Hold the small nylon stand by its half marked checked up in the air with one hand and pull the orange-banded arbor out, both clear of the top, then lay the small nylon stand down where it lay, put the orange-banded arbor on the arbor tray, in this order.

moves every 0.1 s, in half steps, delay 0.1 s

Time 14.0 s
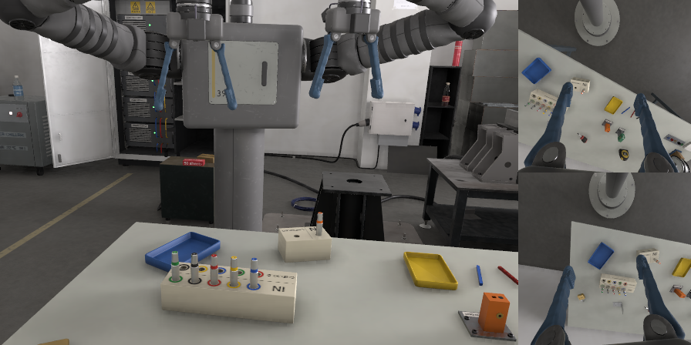C517 R471529449500600500597500522124e389482454 L546524467500600500597500523124e620479500

hold
R505506497500504500500 L501506496504498503500
R514514493502510498500 L504514489506494509500
R526524485505518497500 L509524477511486517500
R537536479507526495468 L513534468515480524460
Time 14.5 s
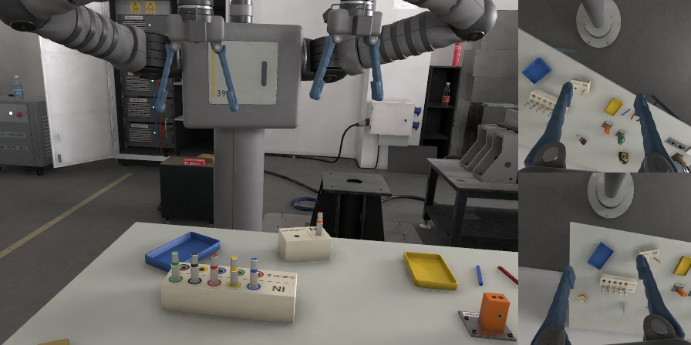C517 R472531449501600501598499519124e390482454 L546525466497600502597503525124e620480500

R544542476509532494500 L514542462519476528460
R546546475509534494500 L514546460520474531460
R546546475509536494500 L514544460520474531460
R546544477509536494500 L514542464522474531471
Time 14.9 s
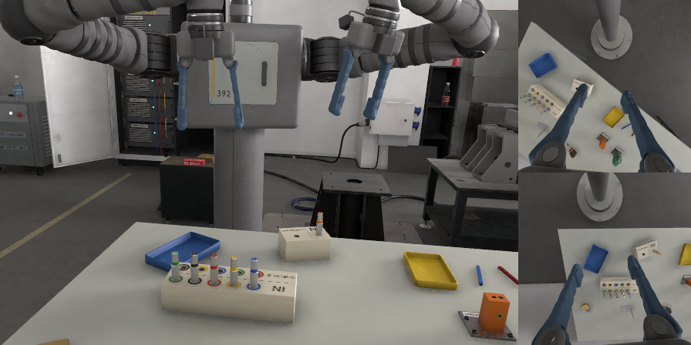C517 R479538445504600506600496500092e395489450 L549532460479597512591515539061e624489502

R544544476508536491500 L512540464522474531500
R541542478508536491500 L511538466522474531500
R541542478508534493500 L509536467520474531500
R541542480509534494500 L508534469520474531500
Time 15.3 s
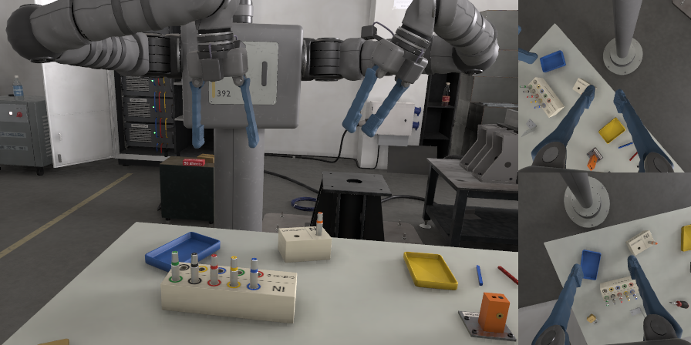C517 R487545440510599510597493478092e399497447 L551539453459589520580524555040e627499504

R539540481509536494500 L508532469520474533500
R536540483509536494500 L506530471520474533500
R536538485508536491500e515556495 L506530471520474531500
R536538485508534491500 L506528473522474531500
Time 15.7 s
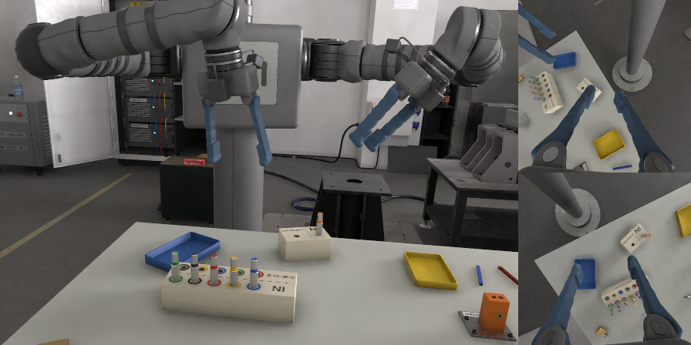C517 R494552437515598513590492458092e403504446 L552545448440577523565530569040e628507507

R532538484508534493500 L503526474522474531500
R531536486509536494500 L503524476522474531500
R531536488509536494500 L503522478520474531500
R529534488509536494500 L503522478520472531500
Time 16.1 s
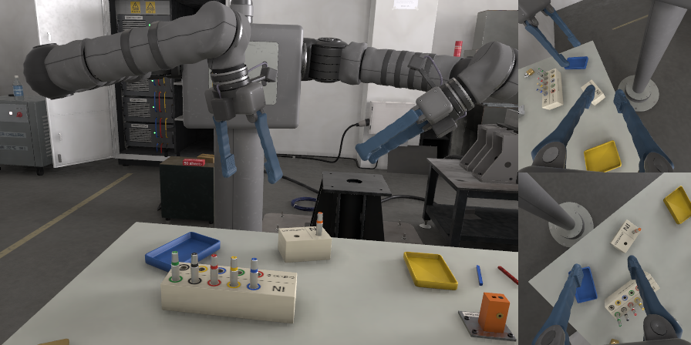C517 R499559435522596515579491439092e406513445 L553549444424561522548530582040e629514508

R527534489509536494500 L500520480522472531500
R526532491508536493500 L500520482522474533500
R526532493508534491500 L500518482522474533500
R526532493508534491500 L499516484520474533500
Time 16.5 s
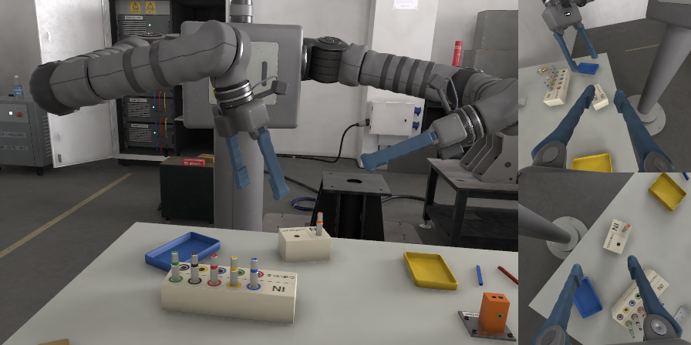C517 R504565433529595514564492423092e407521446 L553552440411543516529526592040e629520511

R524532495509536494500 L499514485520474531500
R522530494509536494500 L497512487522474531500
R519528496509536494500e501550513 L496512489522474531500
R519528498509534494500 L496510489522472531500
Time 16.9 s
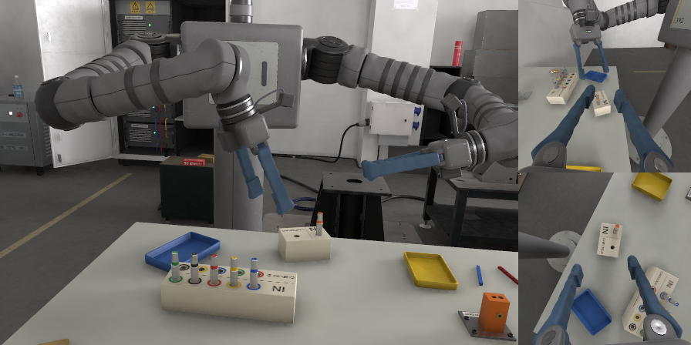C517 R508570432535593513546495411092e407528447 L552555438403524506510518598040e630526515

R517526497508534493500 L496508491520474531500
R515524499508532493500 L496506491519476528500
R510518500507526495500 L495504493517480524500
R508514500505520495500 L496504497514484519500
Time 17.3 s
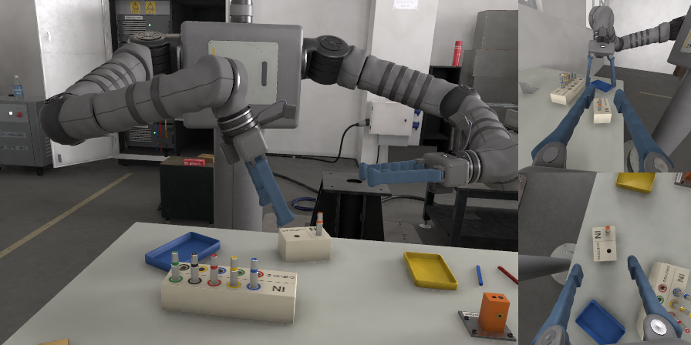C517 R511574432541591510527498404092e408536450 L552556436400507493493506600040e630532520

R506510499503514496500 L498502498509490514500
hold
hold
L500500500500498500500
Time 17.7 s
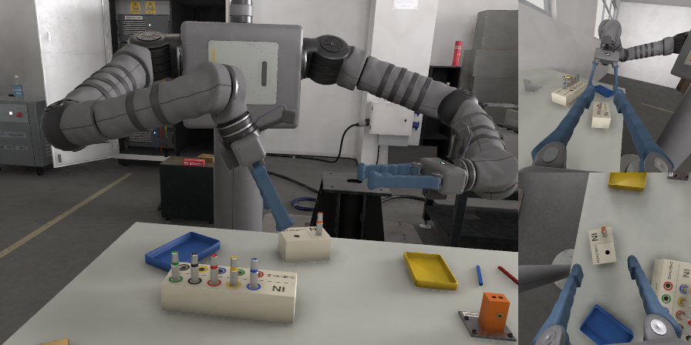C517 R512576432543590508520500402092e407539451 L551556436401500487487500599040e630534523

hold
hold
hold
R511524504
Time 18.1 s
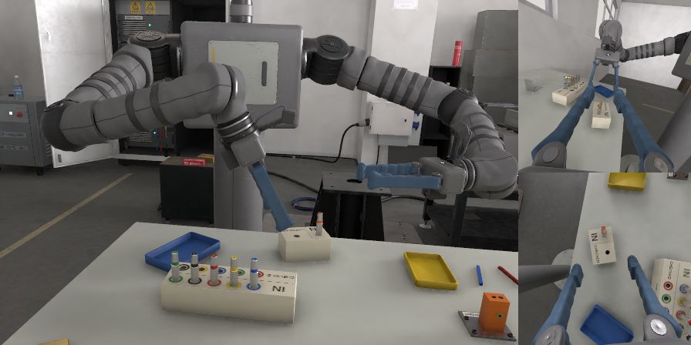C517 R512576432543590508520500402092e407539451 L551556436401500487487500599040e631534523

R525548509
R536570512
R539574510
R533566507500500500500
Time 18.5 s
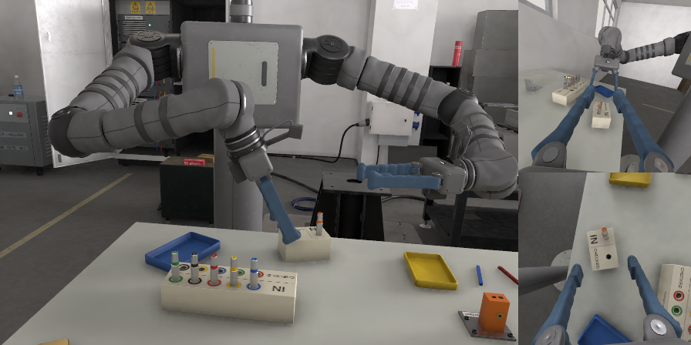C517 R516584433543590509520500402092e410543452 L551557436401500487487500599040e631534523

R523550505
R514530503
hold
hold
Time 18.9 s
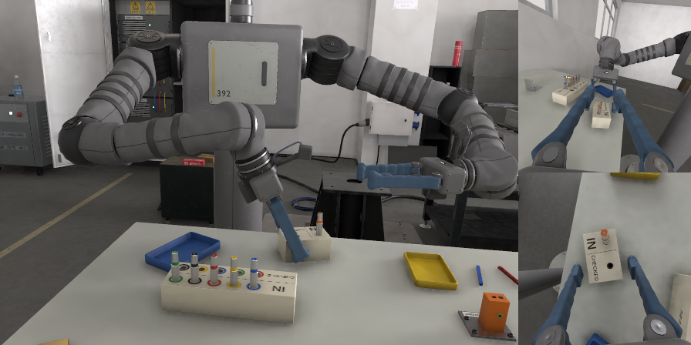C517 R520592434543590509520500402092e413547454 L551557436401500487487500599040e631534523

R500500500500500500460
R500500500500500500460
R500500500500500500460
R500500500500500500460
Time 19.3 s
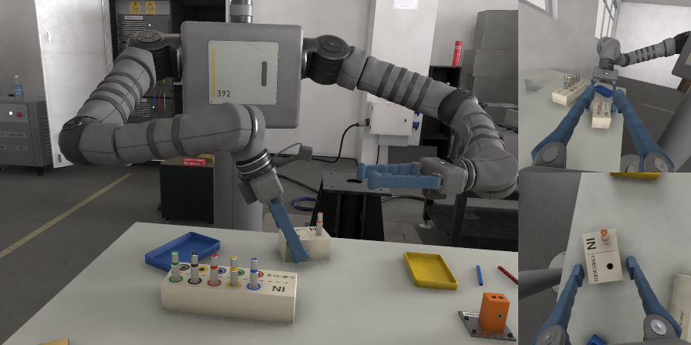C517 R520593434543590509520500402076e414548454 L551556436401500487487500599040e631534523

R500500500500500500460
R500500502500500500490
R500500502500500500490
R500500500500500500490
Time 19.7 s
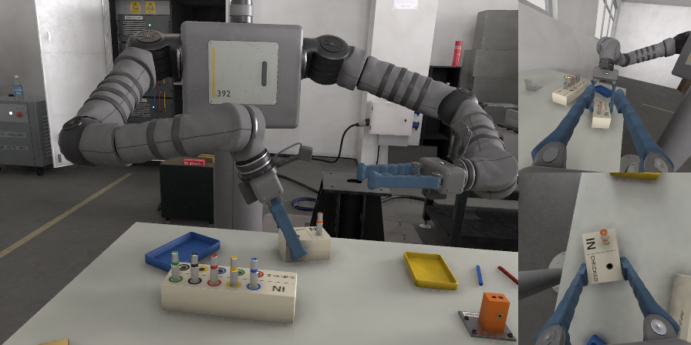C517 R520593434543590509520500402059e414548454 L551557436401500487487500599040e631534523

R500500500
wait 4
R502476500e505494497
R506448501
R516410501
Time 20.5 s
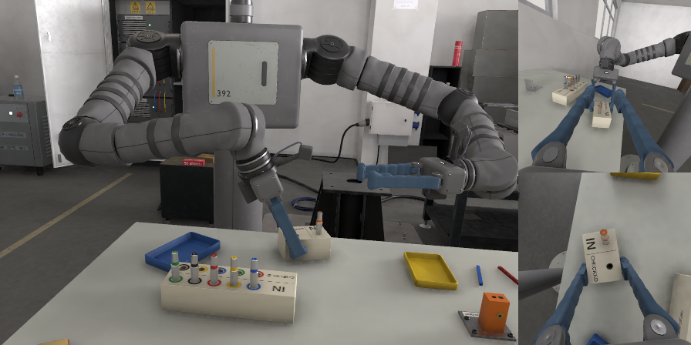C517 R520591434543590509520500402059e414548454 L551557436401500487487500599040e631534523

R525388505
R531390507
R533408507
R523444505
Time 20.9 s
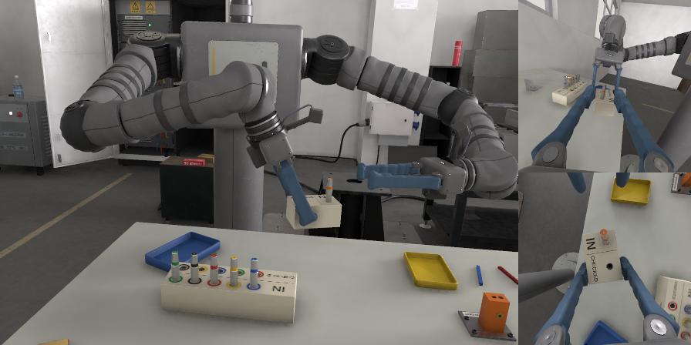C517 R524574435543590508520500402059e418539449 L551557436401500487487500599040e631534523

hold
R504492501
hold
hold
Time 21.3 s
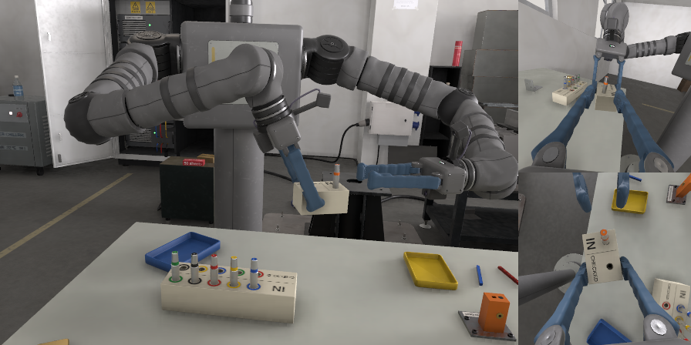C517 R526569435543590509520500402059e421535447 L551557436401500487487500599040e631534523

hold
L478498499
L455498499
L435498497e492506482
L432498494
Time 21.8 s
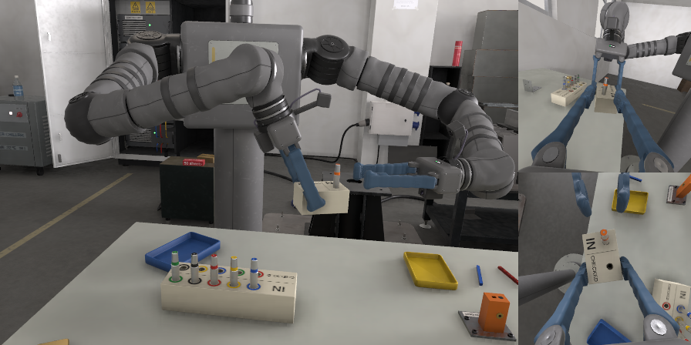C517 R527569435543590509520500402059e421535447 L548556436401500487487500599040e630534523

L440498494
L454498495
L474500497
hold
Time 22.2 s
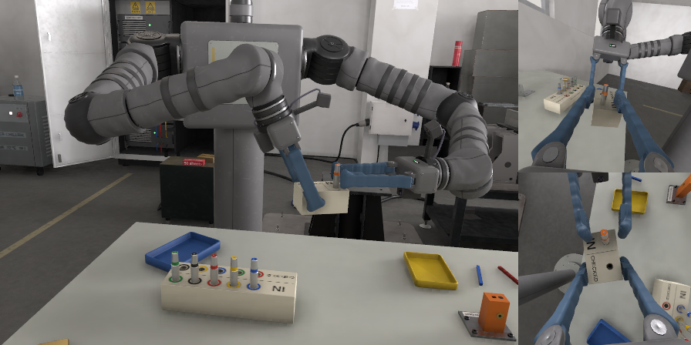C517 R527569435543590509520500402059e421535447 L538556435401500487487500599040e629536520

hold
L500500500500500502460
hold
hold
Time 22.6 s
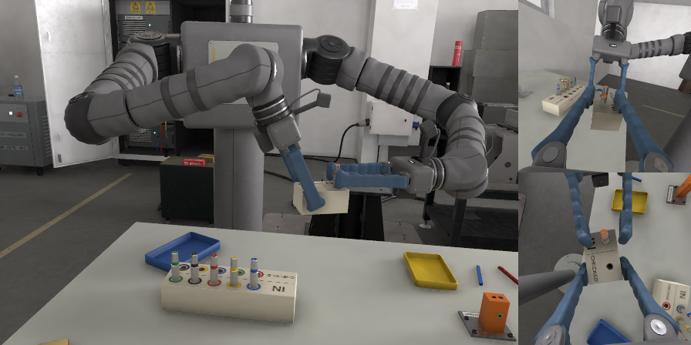C517 R527569435543590509520500402059e421535447 L536556434401500487487500599040e628536519

hold
hold
hold
hold
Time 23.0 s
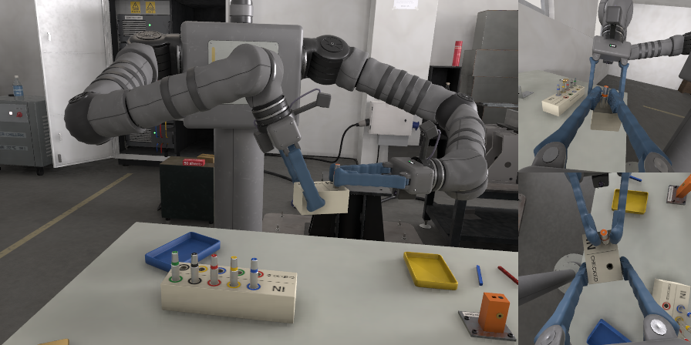C517 R527569435543590509520500402059e421535447 L536556434401499487487500599010e628536519

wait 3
L500496500
L500488500
L500476500
L500464500
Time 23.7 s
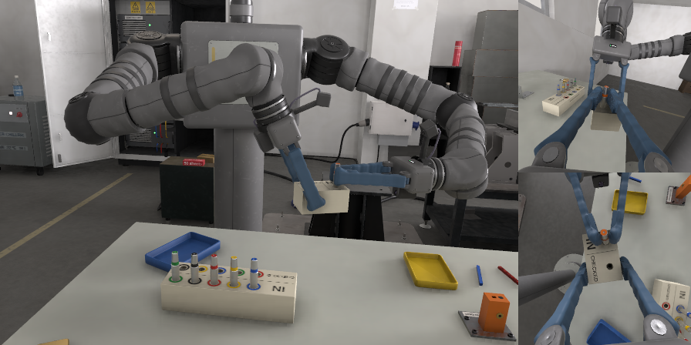C517 R527568435543590509520500402059e421535447 L536556434401500486486500599010e628536519

L500446500
L502442500
L502440500
L500448500
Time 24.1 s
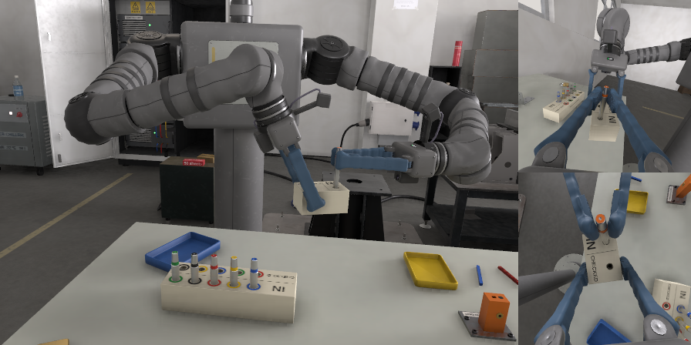C517 R527569435543590509520500402059e421535447 L536547434401499487487500599010e630533520

L500466502
hold
hold
hold
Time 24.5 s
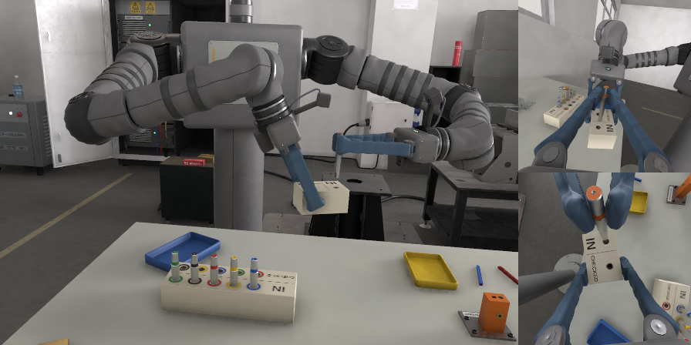C517 R527569435543590509520500402059e421535447 L536541434401499487487500599010e631531521

hold
R488522498e488522508
R475550495
R467584493
R465602493
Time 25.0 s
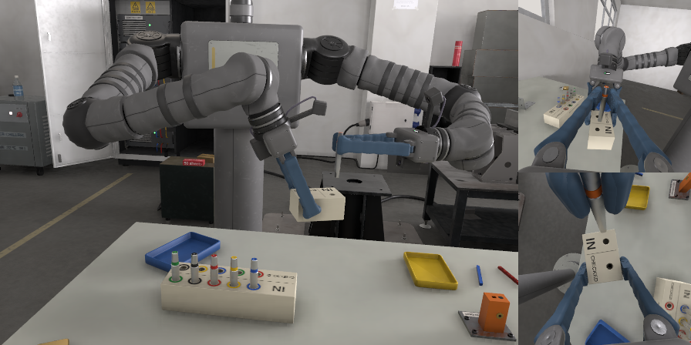C517 R524574435543590509520500402059e419537448 L536541434401499487487500599010e631531521

R474598497
R484580499
R492552498
R498532500500500500523
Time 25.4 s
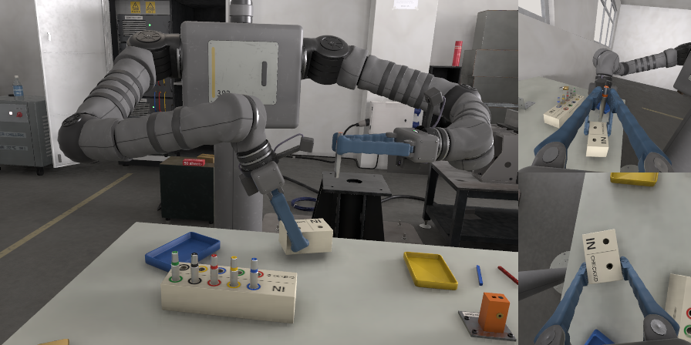C517 R520590434543590509520500402059e414546453 L536541434401499487487500599010e631531521

R498516500
R500506500
hold
hold
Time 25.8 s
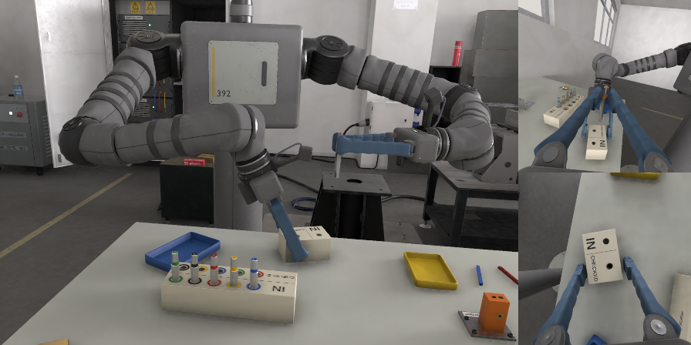C517 R520593434543590509520500402081e414548454 L536541434401499487487500599010e631531521

hold
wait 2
R490480498 L486500497501498496500
R478456497e483484494 L470500496504496491500
R458426493 L448502493507494485500
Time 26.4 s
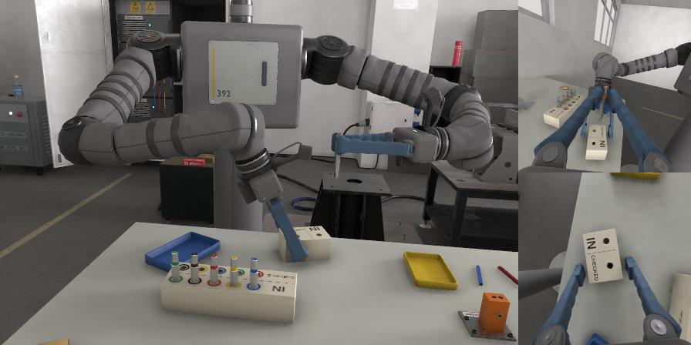C517 R519591434543590509520500402082e413548454 L535541434401500486486500599010e631531520

R440408492 L433506490510492482500e497478475
R422404492 L409512487514488474500
R405414496 L389518485517486467500
R390430499 L379522485518482463500
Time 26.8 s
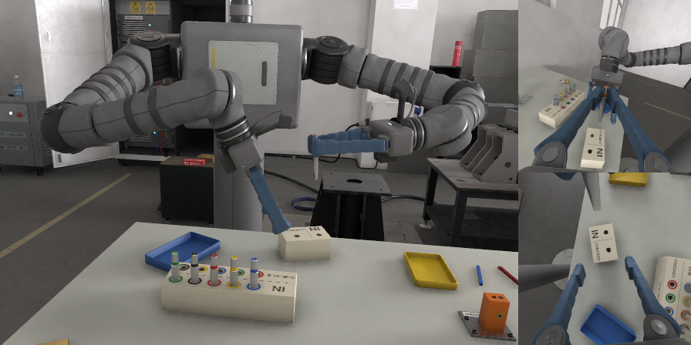C517 R509576432543590508519500402082e406541452 L523543432403513482481495598010e630528516

R381442502 L379526485518482461500
R377456503e398472538 L382530486518480461500e455384395
R374464504e398476546 L386534487518482461500e431346381
R372472506e399478554 L395538486520482461500
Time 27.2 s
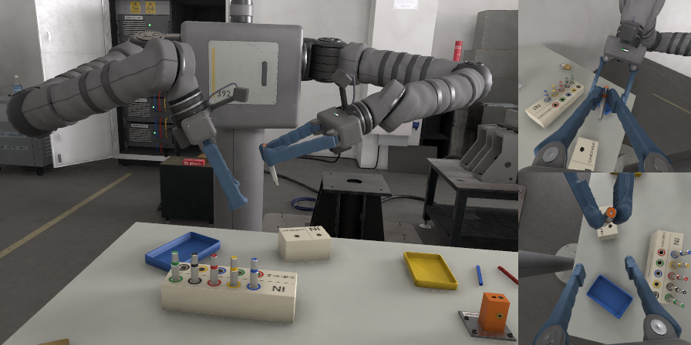C517 R488566433543590508520500402082e388534456 L501548430410537475470489595010e625516502

R370476508 L402542488521482459500
R370480508 L411546488521480459500
R369484510 L421550488519480457500
R367486509 L431554486519480457500
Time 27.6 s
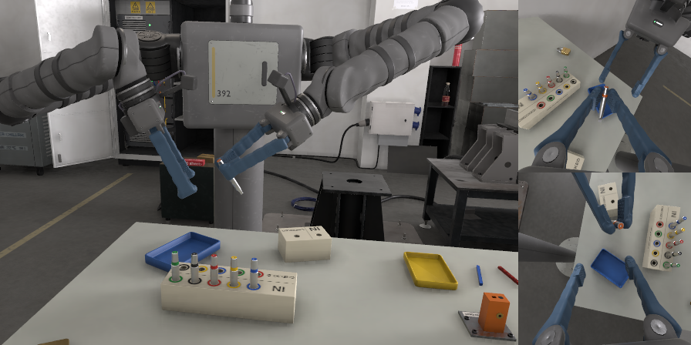C517 R466562434543590508520500402082e371530466 L483555428423558473458486590010e603483481

R369486510 L440554485519478457500
R370488508 L441556488519478459500
R370488508 L444556492518480461500
R376490507 L448558495520482461500
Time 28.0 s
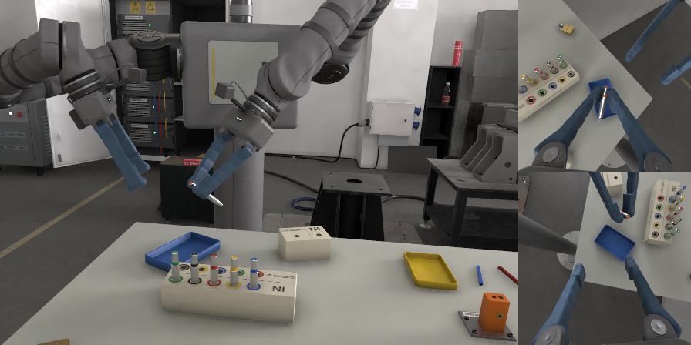C517 R443560435543590509520500402082e355524480 L472565426443578473445488583010e564456474

R388492507 L456558497520482461500
R411494508 L464560499520482461500
R433496507 L469558500518482461500e397540487
R461498502 L480554500518484465500e415548484
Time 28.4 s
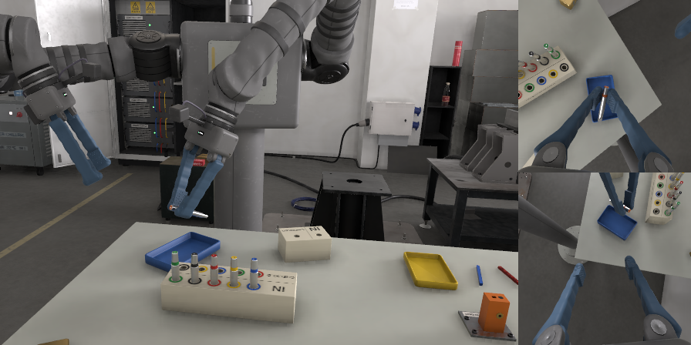C517 R425559436543590509520500402082e346517494 L465575425465591479434492575010e541458472

R482500500 L488548500515484468500e434552484
L494538501514488474500e452548486
L497530504510490480500e466540489
hold
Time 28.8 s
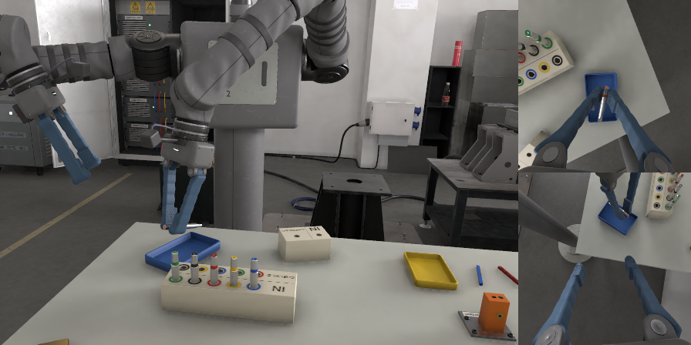C517 R421559437543590509520500402082e344515497 L462583425484598486427498569010e529466469

L500508500
L500502500500500498500
hold
hold
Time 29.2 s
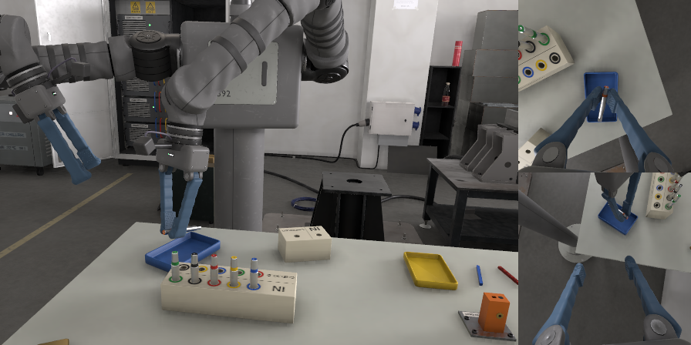C517 R421559437543590509520500402082e344515497 L462585426488598487426500567010e526469468

hold
L500520498e504518491
L502538498e508536483
L502550500e513548478
L500548500e512548480
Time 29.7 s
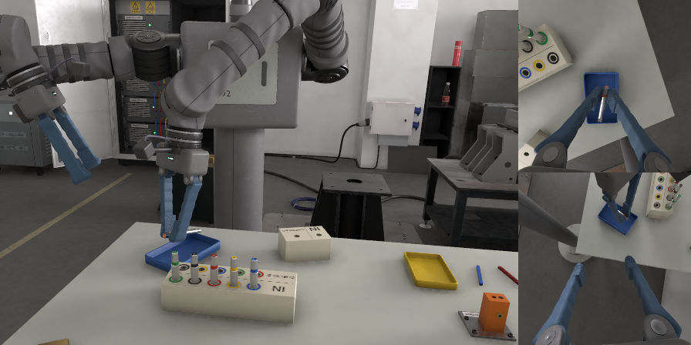C517 R421559437543590509520500402082e344515497 L463587425488599487426500567010e527472467

L500538502e512540484
L500524500e509528488
L500512500
hold
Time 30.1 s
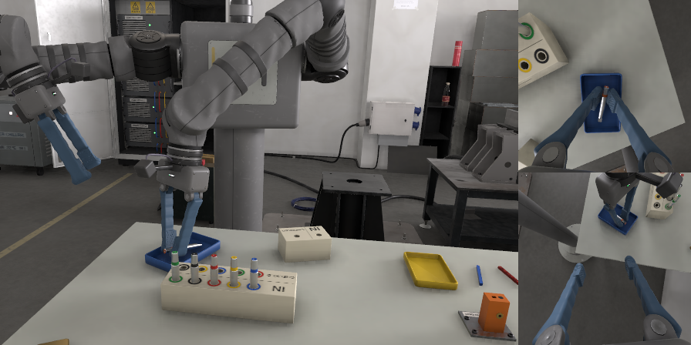C517 R421559437543590509520500402082e344515497 L463594425488599487426500567010e529479464

L500502500
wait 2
L500500500500500500510
L500500500500500500508
hold
